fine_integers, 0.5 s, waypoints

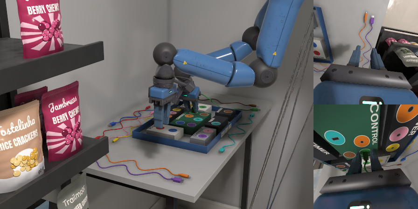R 491 -92 865, -4 -49 -87, 100 -8 0, 28. L 428 406 989, 5 2 -100, 9 100 3, 32. Base. Camera -52 1526 1468, 38 -86 -33, -92 -40 -1
49147,-9209,86504,20160,18596,-5276,2784,42781,40622,98899,1454,30926,404,3175,0,0,0

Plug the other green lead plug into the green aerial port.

49507,-7504,91881,19946,19046,-5502,2784,42778,40608,98881,1454,30926,407,3175,3,-4,-2
